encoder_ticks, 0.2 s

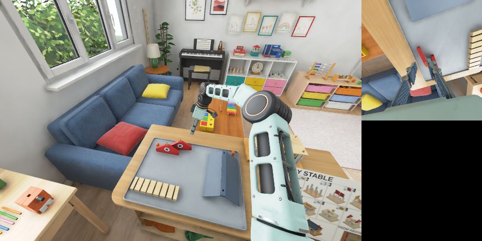R joints 4 62 40 60 -26 63 -58, 656 224 208, 0 21 -98, -100 7 1, 34. Torso joints 443. Base. Camera 3 154 810, 75 17 -63, 22 -97 0
2089,2758,2502,2730,1749,2766,1390,34,443,0,0,2048

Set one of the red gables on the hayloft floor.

2017,2813,2509,2641,1733,2803,1329,34,443,0,0,2048
